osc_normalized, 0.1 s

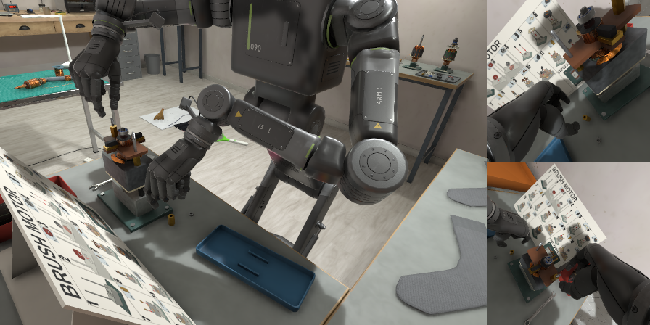R 449 -123 1057, 0 -1 -100, 87 49 0, 15, tips 15 25 125, 15 66 126, 7 45 67, -10 41 60, -22 40 55. L 426 53 902, 4 -1 -100, -99 14 -4, 27, tips 15 -18 125, 15 -78 125, 6 -43 75, -10 -40 66, -21 -39 60. Base. Camera 694 490 1303, -64 -56 -52, -69 72 6

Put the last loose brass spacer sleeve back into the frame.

[-0.007, -0.114, -0.006, 0.038, -0.052, 0.017, 0.67, 0.000, 0.000, 0.000, 0.000, 0.000, 0.000, 0.000, 0.000, 0.000, 0.001, -0.002, 0.010, -0.002, -0.001, 0.008, -0.003, -0.011, -0.025, 0.009, 0.015, 0.026, 0.64, 0.000, 0.000, 0.000, 0.000, 0.000, 0.000, 0.000, 0.000, 0.000, 0.000, 0.000, 0.000, 0.000, 0.000, 0.000, 0.000, 0.000, 0.000]
